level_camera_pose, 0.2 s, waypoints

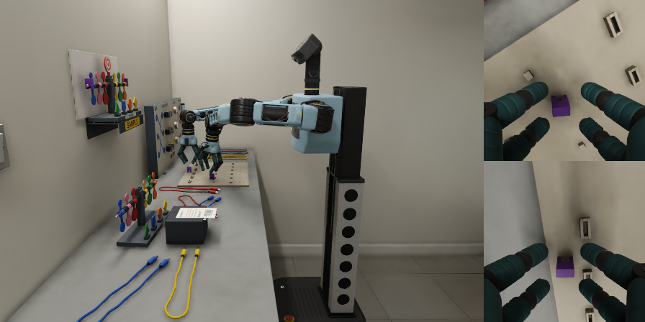R -266 403 1645, 0 100 0, 99 0 -10, 27, tips 19 -21 131, 19 22 131, -19 21 131, -19 -22 131. L -150 404 1489, -12 99 7, -85 -14 51, 27, tips 19 22 131, 19 -22 131, -19 -22 131, -19 22 131. Base. Camera 470, 0 24 97, 100 0 0
R434601661500600500599500490027t500500500i500500500m500500500r500500500 L462601622488599507415486551027t500500500i500500500m500500500r500500500 B500500500

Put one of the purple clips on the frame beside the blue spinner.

R434602661500600500599500490027t500501500m500501501 L462603622488599507415486550027
